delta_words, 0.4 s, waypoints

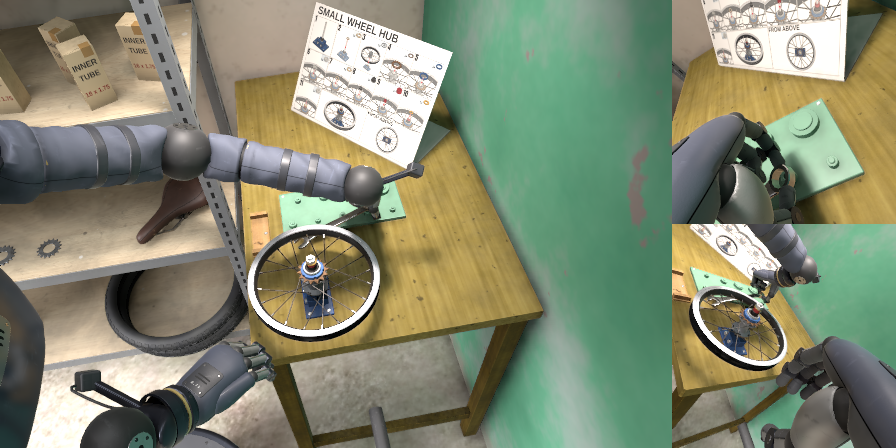R -186 705 293, 15 97 21, 56 -26 79, 40, tips 15 20 124, 21 75 125, 4 74 126, -12 75 122, -27 77 109. L 24 848 736, 16 99 5, 24 2 -97, 10, tips 17 -29 107, 18 -63 108, 6 -45 62, -10 -43 56, -22 -42 51. Base. Camera 897, -5 77 63, 100 6 0

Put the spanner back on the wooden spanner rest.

R right 0 open 1t500499500i500500500m500500500r500499500l500500500 L left 77 up 10 away 42 tipnear 2 ccw 27 tipleft 4 close 10t501489494i502511495m500500500r500500500l501500500
